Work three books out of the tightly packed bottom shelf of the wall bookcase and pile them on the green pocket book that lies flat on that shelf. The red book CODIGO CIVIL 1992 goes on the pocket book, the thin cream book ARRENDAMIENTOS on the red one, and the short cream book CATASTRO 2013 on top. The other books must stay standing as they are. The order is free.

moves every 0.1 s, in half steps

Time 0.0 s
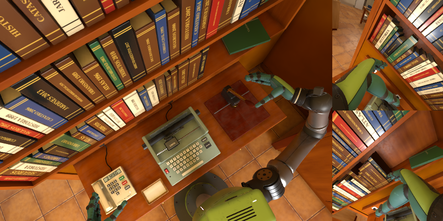C572 R570696329406529481480499598096t515488623i521606624m504606625r487607622l472604602e657760304 L439697232525535590596477482096t515512623i521394624m504394625r487393622l472396602e422742141

hold
Lt507496501i500497499m500499500
Lt537474501i501491496m500491499r500496499
Lt558443487i503475486m500478495r499487495l497496497
Lt549419467i505470479m500461483r497472485l494491493
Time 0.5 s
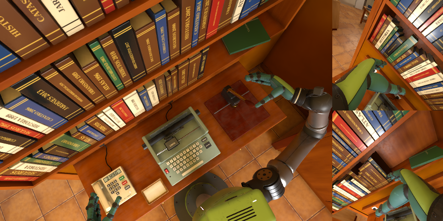C572 R570696329406529481480499598096t515488623i521606624m504606625r487607622l472604602e657760304 L439697232525535590596477482089t553487623i522385620m504383624r487388620l471395602e422742141

Lt509413453i504473478m500465479r496470480l490484486
Lt485440464r496479484l491484485
Lt480469481i501495495m501492492l494492492
Lt489490494i501498497m501499499r499498498
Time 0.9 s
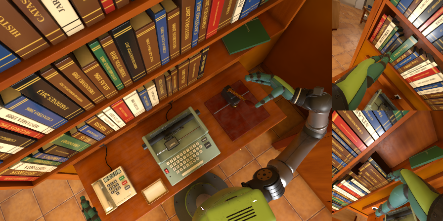C572 R570696329406529481480499598096t515488623i521606624m504606625r487607622l472604602e657760304 L439697232525535590596477482031t563401577i526361603m504348603r483358600l462381590e422742141

Lt494502505i502506505m500524517r501512510l499502501
Lt491511513i502516512m500582518r503556521l503526514
Lt484518517i503518513m501606478r506596495l512566505
Lt478518512i502519510m501579442r507587453l516577471
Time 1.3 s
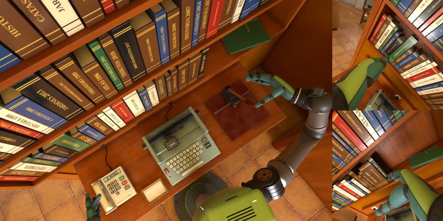C572 R570696329406529481480499598096t515488623i521606624m504606625r487607622l472604602e657760304 L439697232525535590596477482000t550409589i528379617m504430619r489418620l468414606e422742141

Lt484511505i501511504m501530446r501545440l511550452
Lt491506502i500506501
Li500501499m500499493r501499488l503499483
Lt500502501r501499496
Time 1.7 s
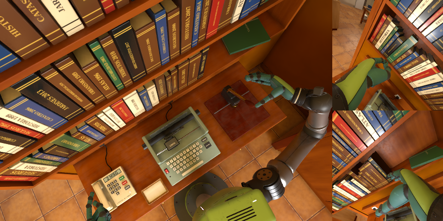C572 R570696329406529481480499598096t515488623i521606624m504606625r487607622l472604602e657760304 L439697232525535590596477482000t533420595i529391622m505460565r490463560l478464558e422742141

Re494504507 Lt500502500l500499497
Re485508515 Lr500500499
Re477512522
Re471514525
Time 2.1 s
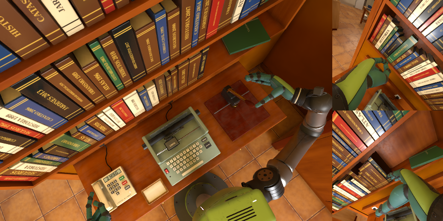C572 R570696329406528481480499598096t515488623i521606624m504606625r487607622l472604602e654762307 L439697232525535590596477482000t533422595i529391621m505460564r490462559l478463555e422742141

R500500500e468514526
R492500497504500498500t500502501i500498501m500497500r500497500l500498501e469510526 L502500504499500503500
R453502487518500491500t500508501i500492501m500492500r500492500l500494503e488484513 L508496519497502514500
R414508475534500482500t500511501i500489501m500488500r500488500l500492504e504458505 L512492534494502528500
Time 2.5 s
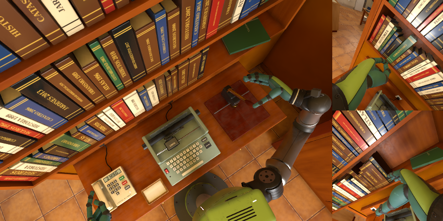C572 R566697327407532483480494598096t515491624i521602625m504603625r488603622l472602604e648762311 L439696233524537590596481482000t533422595i529391621m505460564r490462559l478463555e421741143

R402510471541498479500t500512500i500487500m500488500r500488500e486454519 L514490540492502533500
R404508470543498478500t500504501i500499500m500499500r500495500l500496502e452462541 L517490541491504532500
R402508471547496477500t500501500i500500499m500499500l501495502e425466554 L517490543493504531500
R401506469548494476500t500501500i500501500r500497500 L516492543494502533500
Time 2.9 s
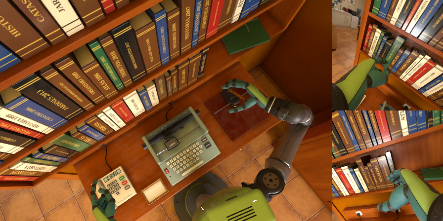C572 R545699321415552495475467591079t515500625i521594625m504595625r488593622l472594607e639753319 L442695242516548586598504480000t533422595i529391621m505460564r490462559l478463555e417735155

R407506469550492473500t500514500i500492501m500495500r500497500 L516492543493504535500
R410506470550492473500t499500500i500498500m500499500r500499500 L517490543493504535500
R415508472550492473500t500501500m500499500r500499500 L517490543492502533500
R420508472550492475500t500509500i500495500m500496500 L517490543493504535500
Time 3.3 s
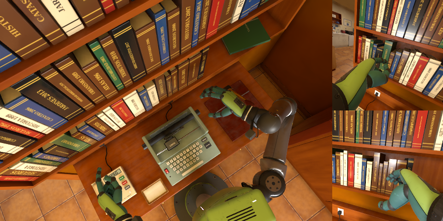C572 R525701316427567513460443572072t515505625i521590625m504592625r488591622l473592608e619745328 L445693251504556583593528477000t533422595i529391621m505460564r490462559l478463555e415729167

R425508475550492475500t500498500i500499500m500499500 L517492543493504535500
R427508474550490475500t500497499m500498500 L517492543492504533500
R430508477551490477500t500494499 L518492544492504533500
R433508478552492479500 L518492544493502535500
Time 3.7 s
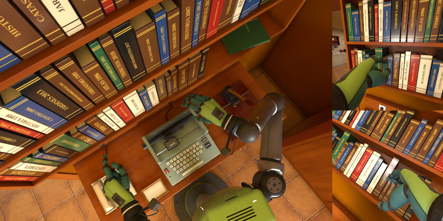C572 R509703311439571536443430543069t515505624i521589625m504590625r488590622l473592608e604737331 L449691261491561579582550471000t533422595i529391621m505460564r490462559l478463555e416724177

R434510477552492479500e450468499 L516492543495502535500
R436510476552492479500e453468496 L517492543493504535500
R439510477552494479500e453472496 L517492543492504533500
R440512479553494481500e455476495 L517494543492504533500
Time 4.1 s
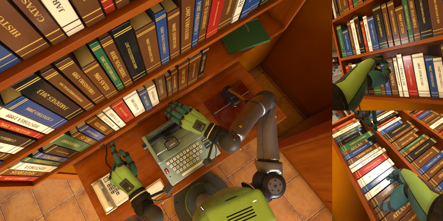C572 R496705307448561560430430511070t515504624i521589625m504589625r488590622l473592608e592730330 L452689270477561576566567466000t533422595i529391621m505460564r490462559l478463555e417720185

R440512479553492482500 L517494543493504535500
R442510480553492482500 L517492543493504535500
R443512482553494482500 L517492543492504533500
R445514481554494484500 L517494543494504533500e510482524
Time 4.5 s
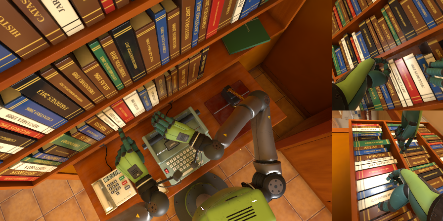C572 R483706304452540578421442481070t515504624i521589625m504589625r488590622l473592608e583726329 L455688280463558572545579459000t533422595i529391621m505460564r490462559l478463555e419716193

R445514481554494484500 L510496546495502530500
R448512484554496484500e471478488 L498496548495502524500
R448512484555496486500e473478487 L481498555497502514500
R449514486553494487500e474484489 L470500558
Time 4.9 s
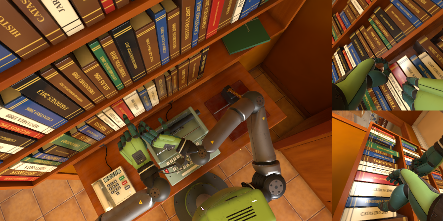C572 R471708300453510587416465459070t515504624i521589625m504589625r488590622l473592608e576722326 L454686290454553571529584455000t533422595i529391621m505460564r490462559l478463555e420715198

R449514486556494488500 L475502540
R450514488556496488500 L492500516
R452512487554496489500
R453512487554496489500
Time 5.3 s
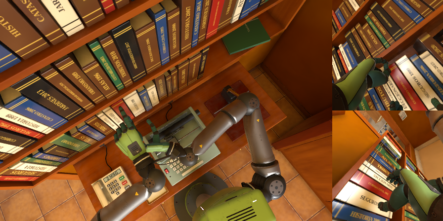C572 R459709297450478584415494447070t515504624i521589625m504589625r488590622l473592608e570719324 L451686296454553571529585455000t533422595i529391621m505460564r490462559l478463555e420716200

R469508493536496494500
R488504498514498497500 L499500498
hold
R500500500
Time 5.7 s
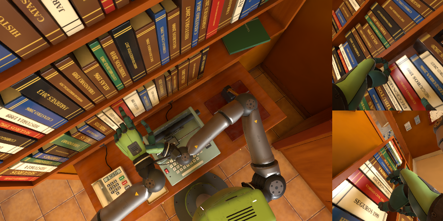C572 R455710296448467578416505446070t515504624i521589625m504589625r488590622l473592608e568718323 L451686296454553571529585456000t533422595i529391621m505460564r490462559l478463555e420716200

L498500501
R502500499 L485498517
L469498536
R502500499 L465502547
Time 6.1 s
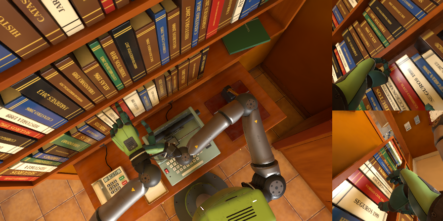C572 R455710296448467578416505446070t515504624i521589625m504589625r488590622l473592608e568718323 L447686301454553571529585455000t533422595i529391621m505460564r490462559l478463555e420717201

R503498497e501492497 L468506548
Re501492497 L481512532
L494518511
L498532501e493512492
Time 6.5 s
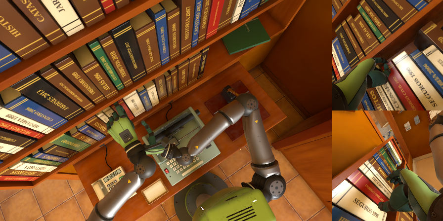C572 R456710295447467578416505446070t515504624i521589625m504589625r488590622l473592608e568717322 L443689306454553571529585456000t533422595i529388620m505460564r490462559l478463555e420720204

L500544500e491516489
L500538500i499504502
L500522500496500500500i499509505
L505512496493500499500i499514507
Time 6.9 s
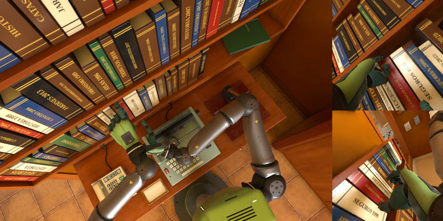C572 R456709295448467578416505446070t515504624i521589625m504589625r488590622l473592608e568717322 L444693306454552572529585456000t533422595i530373613m505460564r490462559l478463555e419722202

L508506488492500497500i499517509
L515500479490502496500i499520510
L520496470487502495500i499522510
L525496462486500493500i499523510
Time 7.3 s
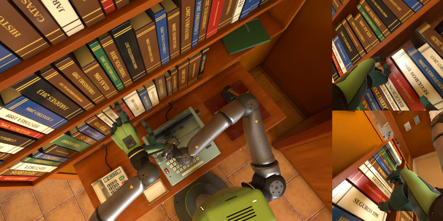C572 R456709295448467578416505446070t515504624i521589625m504589625r488590622l473592608e568717322 L447692300456558569532581451000t533422595i530377615m505460564r490462559l478463555e419719201

L527496461486500493500i499523510
R492486512 L527498461484500493500i498524509
R483468527 L527500461484500492500i498524509e508474488
R479460534 L523502467486500493500i498525508
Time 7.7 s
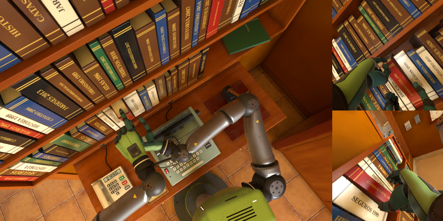C572 R454705299448467578416505446070t515504624i521589625m504589625r488590622l473592608e569716322 L453689291459566564536576445000t533422595i529384619m505460564r490462559l478463555e421714199

R478460535 L517504473487500495500i498524507
R478466535 L509508485i498526506
R481474532 Li497525506
R487484521
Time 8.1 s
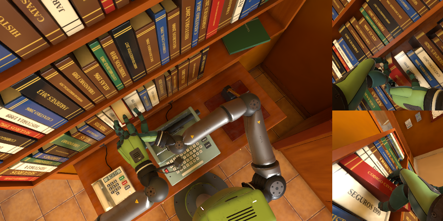C572 R449698306448467579416505446070t515504624i521589625m504589625r488590622l473592608e569714321 L455688288460567562537574444000t533422595i529392621m505460564r490462559l478463555e422712198

R495494509 Li497522505
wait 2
Li498520504
Li498519504
R496502502
hold
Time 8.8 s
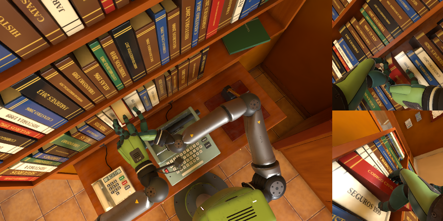C572 R449698306448467578416505446070t515504624i521589625m504589625r488590622l473592608e569714321 L455688288460567563537574444000t533422595i529392622m505460564r490462559l478463555e422712198

R496502502 Li498518504
hold
Li498517504
hold
Rt500506500i500495500m500496500r500496500l500492501 Li498517505
Rt500511500i500490500m500490500r500490500l500487501 Li498516505
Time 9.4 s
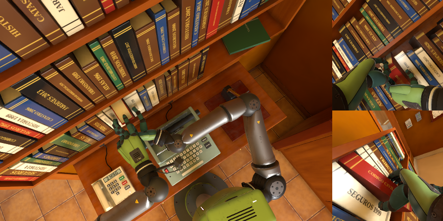C572 R449698306448467578416505446064t515507624i521586625m504587625r488587622l473586609e569714321 L455688288460567563537574444000t533422595i529391622m505460564r490462559l478463555e422712198

Rt500513500i500488500m500488500r500488500l500486501
Rt500512500i500488500m500488500r500488500l500488500 Li498516504
Rt500510500i500488500m500488500r500488500l500496500
Rt500499500i500500499m500501500r500495500l500499500 Li498516504
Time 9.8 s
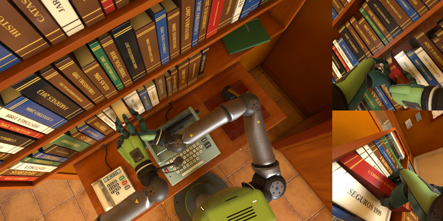C572 R449698306447467578416505446042t515517625i521574626m504574626r488573622l473574609e569714321 L455689288460567562537574444000t533422595i529390621m505460564r490462559l478463555e422712198

Rt501509498i500496499m500500499 Li498517504
Rt502522495i499491498m500498498r500498499
Rt502529493i499486498m500494498r500496499 Li498518504
hold
Rt502529492i500483496m500491498l500496500 L498504501
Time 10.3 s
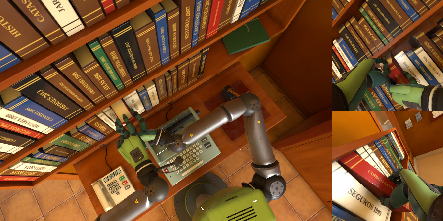C572 R449698306448467578416505446041t515519624i521575625m504575625r487574622l473575609e569714321 L455689288460567562537574444000t533422595i528390621m505460564r490462559l478463555e422712198

L503480492
R500498500497500499500 L502462478
R505494491489500494500t502530491l500499500e506476489 L489466457500500500500i499513502
R508490484483500490500e508462484 L472476438505500502500i501493499
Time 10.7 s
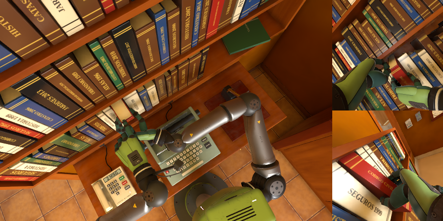C572 R449698306447471580416505446040t515519624i521574625m504574625r487573622l473572610e570712320 L454683283460568561537573442000t533422595i527408625m505460564r490462559l478463555e422710196

R510488481480502489500 L459486426506500504500i502484497
R512488482478502488500 L454492424507500506500i502483496e480534420
R512488482480502489500 L452494425509500505500e482540414
R512488482480502489500 L453492422509500505500e487544415
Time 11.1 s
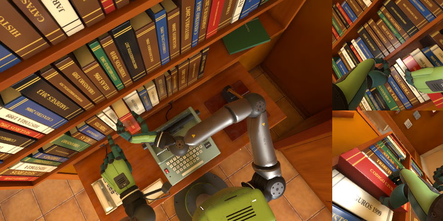C572 R451698303446489583416506446040t517519624i522574625m504574625r487573622l473572610e571705317 L444680267458563565534577447000t533422595i529392622m505460564r490462559l478463555e418717179

R512490482480502489500 L453492422509500505500
R509492485483502490500t498530491 L461496436506500504500i500499500
R505494491490500496500 L479498465503500503500
R503496497 L494500492
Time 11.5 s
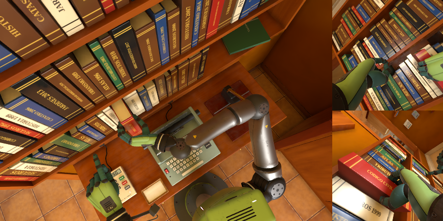C572 R452698300446502584416506446040t517519624i522574625m504574625r487573622l473572610e572701314 L436679254456559568532581451000t533422595i529390621m505460564r490462559l478463555e417725165

hold
hold
R499500498500500500500t497530491r501496499l501499500
hold
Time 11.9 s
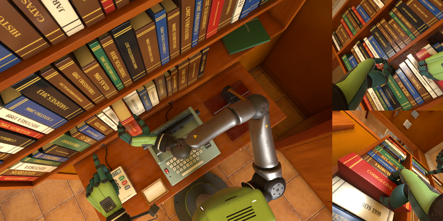C572 R452698300446502584416506446040t517519624i522574625m504574625r487573622l473573610e572701315 L436679255456559568532581451000t533422595i529390622m505460564r490462559l478463555e417725165

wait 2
Rt497521495i499488498m500494499r500497500l500500499
Rt499506499i500497500m500498500r500499500l500500499
Rt500499500i500501500m500501500r500501500l500501500
Rt500499500i500501500m500501500r500501500
Rt500499500i500502500m500502500r500502500l500502501
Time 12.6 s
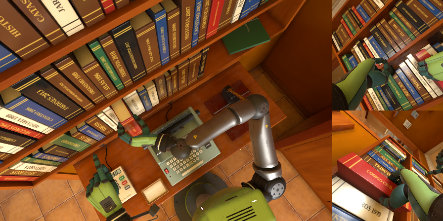C572 R452697300446502584416505446044t517517624i522576626m504576625r488575622l473574609e572701314 L436679255456559568532581451000t533422595i529390622m505460564r490462559l478463555e417725165

Rt500498500i500502500m500502500r500502500l500503500
Rt499493500i500506500m500506500r500507500l500506500
Ri499507500m500508500r500508500l500510500
Rt499496500i499504500m500505500r500506500
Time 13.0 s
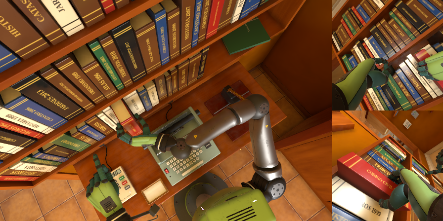C572 R452697300446502584416505446057t516511624i521583626m504583625r488582622l473583610e572701314 L436679255456559568532581451000t533422595i529390622m505460564r490462559l478463555e417725165

Rt499499500m500501500
R499502503i500499500
R492504516t499500500
R482506529503500501500
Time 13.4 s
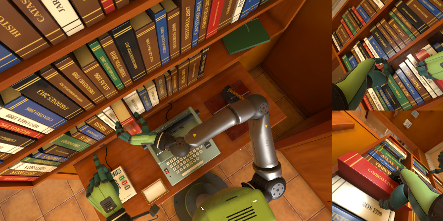C572 R451698303446502584416505446057t515510624i521583626m504583625r488583622l473585610e572702315 L437679255456559568532581451000t533422595i529390622m505460564r490462559l478463555e417725165

R479508532503500503500
R482508529
R490504517
Rl499501500
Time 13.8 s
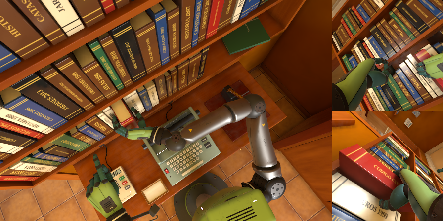C572 R448699307446500584416505446057t515510624i521583626m504583625r488583622l472587609e570705316 L436679255456559568532581451000t533422595i529390622m505460564r490462559l478463555e417725165

hold
Rl499501499
R501500502500500500500t500504500i500497500m500497500r500497500l500501500
Rt500509500i500491500m500491500r500491500
Rt500512500i500488500m500488500r500488500
Rt500511500i500488500m500489500r500489500
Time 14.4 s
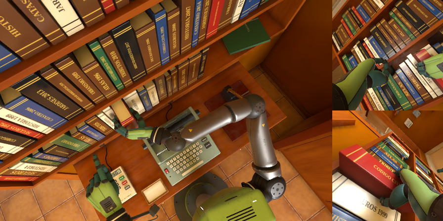C572 R448699307446500584416505446043t515518625i521576626m504575626r488574622l472588609e570705316 L436679255456559568532581451000t533422595i529390622m505460564r490462559l478463555e417725165

Rt500501500i500499500m500501500r500497500
Rt501514497i500495498m500500498r500498499
Rt502526493i500489497m501497498r500498499l500499500
Rt502529492i499486497m501493498r500496499
Rt502529492i499482496m500490498
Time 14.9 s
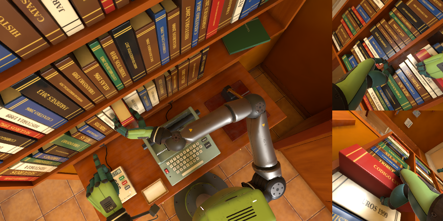C572 R448699307446500584416505446040t515520624i521575625m504575625r487574622l472587609e570705316 L437679255456559568532581451000t533422595i529390622m505460564r490462559l478463555e417725165

Rl500499500
R500498500497500499500
R505484491489502494500
R511470485480502489500
R510460483475502486500
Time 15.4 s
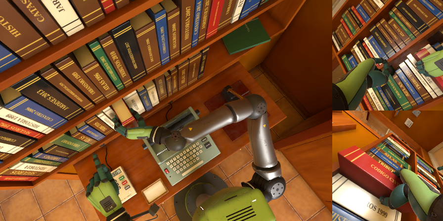C572 R449698306447510584416506446040t518519624i521575625m504574625r487573622l472586609e571701314 L436679255456559568532581451000t533422595i529390622m505460564r490462559l478463555e417725165

R507456486472502484500
R505462491469502482500t498529491l500499500
R507464491469502482500
R514470481472502484500
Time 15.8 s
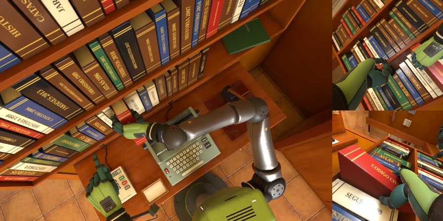C572 R450692304451536579416506446040t518520624i521575625m504574625r487573622l472585609e568696309 L436679255456559568532581451000t533422595i529390622m505460564r490462559l478463555e417725165

R522478465475502486500e496480480
R536486444481502490500t497529492r501496499l500499500e510476481
R548492426486502493500e521474483
R557496416491502495500e525472483
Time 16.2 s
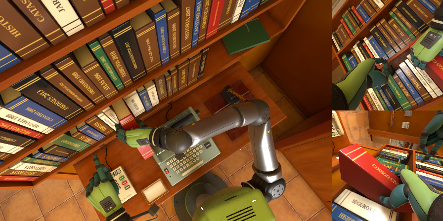C572 R457690293456552573416505445040t518520624i521575625m504574625r488573622l472584609e569691306 L436679255456559568532581451000t533422595i529390622m505460564r490462559l478463555e417725165

R557498418496502495500t496529491e527474482
R558498431498500494500e528476484
R564500450501500491500e536482492
R576504490509496485500e547496509
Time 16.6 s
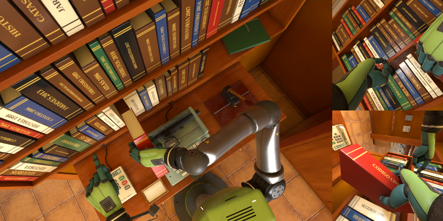C572 R470692278458555572417508445040t518520624i521575625m504574625r488573622l472584609e576687303 L436679255456559568532581451000t533422595i529390622m505460564r490462559l478463555e417725165

R586506530515492479500t495529491m501491498e559510523
R591508553518490475500e566518529
R592508555519490473500e565522527
R590510552519490473500t493528491e564522524
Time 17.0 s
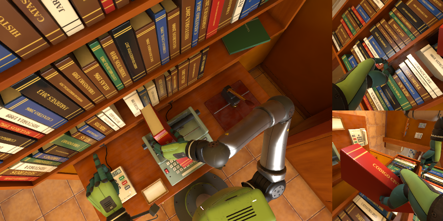C572 R490694287462552576424529442040t518520624i521576625m504575626r488573622l472584609e590690309 L436679255456559568532581451000t533422595i529390622m505460564r490462559l478463555e417725165

R589510554520490475500e565524521
R590510556520490475500e564526519
R591512558522488474500e565528517
R590514556524488475500e565530512
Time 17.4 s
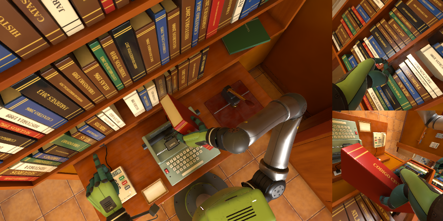C572 R510697299464547580437551442040t518521624i521576625m504575626r488573622l472584609e604696313 L436679255456559568532581451000t533422595i529390622m505460564r490462559l478463555e417725165

R588514557522490476500e565532510
R586514558522490476500t492527491i500481496m500490497e565534506
R586514558524490475500e564536504
R589514559525490477500e567542501
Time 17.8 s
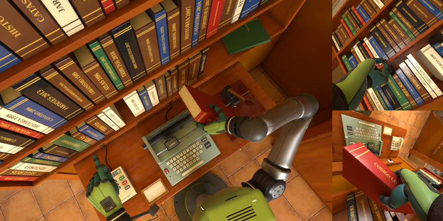C572 R529701312465539585452570448040t518521624i521577626m504575626r488574622l472584609e619705315 L436679255456559568532581451000t533422595i529390622m505460564r490462559l478463555e417725165

R586514558526490479500e566544497
R587516559526490479500t491526492e569548494
R586518558526490479500e569552489
R585518556526490479500e567554485
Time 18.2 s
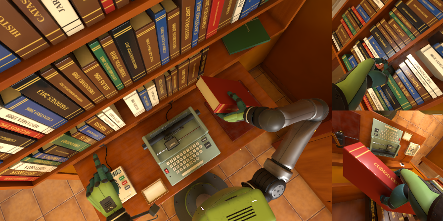C572 R548705325462528588467585459040t517522624i521577626m504576626r488574622l472584609e635716314 L436679255456559568532581451000t533422595i529390622m505460564r490462559l478463555e417725165

R584518558527490480500e565558480
R584518558527490480500e566560475
R583518559527490480500e563562470
R581518560527492482500e559562465
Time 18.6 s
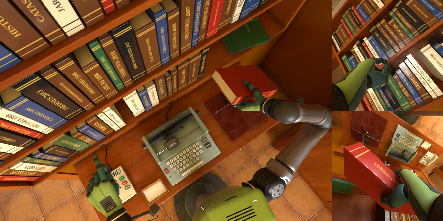C572 R567709339458517589483595474040t517522624i521578626m504576626r488574622l472584609e650730308 L437679255456559568532581451000t533422595i529390622m505460564r490462559l478463555e417725165

R580518564527492482500t491525492i500478495m501488496
R577518566525492483500
R576520568524492484500
R573518567524492486500
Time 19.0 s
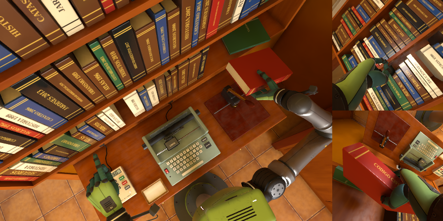C572 R584714354454507589495599490040t515522624i521578625m504576625r488575622l472584609e661743299 L437679255456559568532581451000t533422595i529390622m505460564r490462559l478463555e417725165

R574518569524492486500
R573518567524494486500
R566516561523494486500
R539506536516496491500
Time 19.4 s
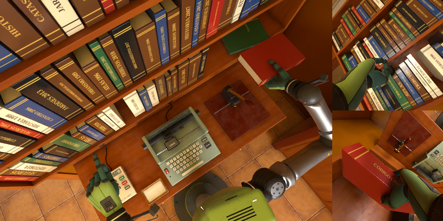C572 R600719369450499587505600505040t515522624i521578625m504577625r488575622l472584609e668752289 L437679255456559568532581451000t533422595i529390622m505460564r490462559l478463555e417725165

hold
hold
hold
hold
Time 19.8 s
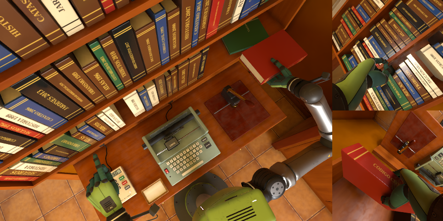C572 R602719370449497586506600507040t514522624i522578625m504577625r488575622l472584609e669752288 L436679255456559568532581451000t533422595i529390622m505460564r490462559l478463555e417725165

hold
R499492498
R498490496t495525492
R498490496506500498500
